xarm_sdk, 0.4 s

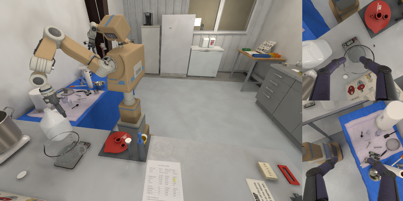R 493 -186 448, 12 37 -92, 95 -32 0, 75, tips 0 -46 146, 0 45 147. L 172 561 320, -7 -6 -100, -92 40 4, 34, tips 0 26 146, 0 -25 147. Base. Camera -505 991 807, 22 -80 -56, -97 -26 -1
right.set_servo_cartesian([492.7, -185.9, 448.0, -179.9, -22.9, 71.1])
right.set_gripper_position(503)
right.move_thumb(0.0, -45.8, 146.2)
right.move_index(0.0, 45.3, 146.7)
left.set_servo_cartesian([171.8, 560.7, 319.7, 177.5, -4.7, -113.1])
left.set_gripper_position(226)
left.move_thumb(0.0, 25.5, 145.8)
left.move_index(0.0, -24.6, 146.8)
base.move(0.0, 0.0, 0.0)

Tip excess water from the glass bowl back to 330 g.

right.set_servo_cartesian([493.0, -186.4, 447.9, -179.9, -22.9, 71.1])
right.set_gripper_position(499)
right.move_thumb(0.0, -46.0, 146.2)
right.move_index(0.0, 44.9, 146.7)
left.set_servo_cartesian([156.9, 569.9, 308.8, 180.9, -3.6, -110.3])
left.set_gripper_position(228)
left.move_thumb(0.0, 24.9, 145.7)
left.move_index(0.0, -24.6, 146.7)
